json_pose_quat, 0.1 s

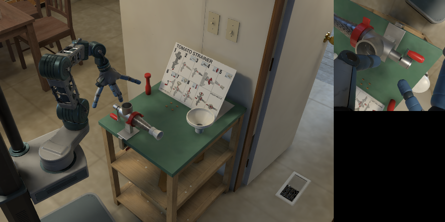R 441 110 984, 18 -26 -95, 16 96 -24, 52, tips 0 -35 157, 124 0 138, 0 36 158, -124 0 138. Base. Camera -146 -1086 2031, 45 61 -66, 81 -59 0
{"arm": {"position": [0.441, 0.110, 0.984], "rotation": [0.099, 0.068, 0.985, -0.127], "gripper": 0.052, "thumb": [0.000, -0.035, 0.157], "index": [0.124, 0.000, 0.138], "middle": [0.000, 0.036, 0.158], "ring": [-0.124, 0.000, 0.138]}, "base": [0.000, 0.000, 0.000]}

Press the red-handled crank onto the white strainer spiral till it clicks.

{"arm": {"position": [0.440, 0.113, 0.981], "rotation": [0.123, 0.139, 0.972, -0.145], "gripper": 0.044, "thumb": [0.000, -0.029, 0.156], "index": [0.123, 0.000, 0.139], "middle": [0.000, 0.028, 0.156], "ring": [-0.123, 0.000, 0.139]}}
